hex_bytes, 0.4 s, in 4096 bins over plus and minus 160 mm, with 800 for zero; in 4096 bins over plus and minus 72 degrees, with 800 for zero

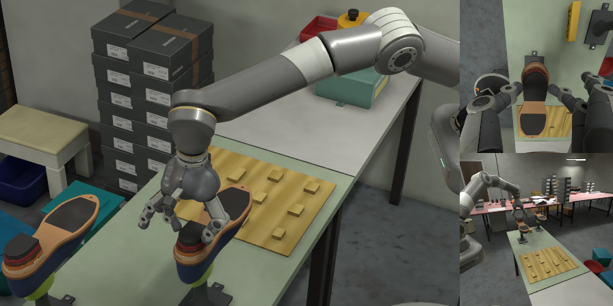R -62 1006 1165, -3 100 3, -89 -4 46, 49, tips 0 -39 176, 30 94 177, 0 33 178, -30 94 176. Base. Camera 1273, 1 57 82, 100 -2 0

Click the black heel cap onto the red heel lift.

7DF7FD68580080080081F8007648018008DB78C8008B88038008D1790800800800
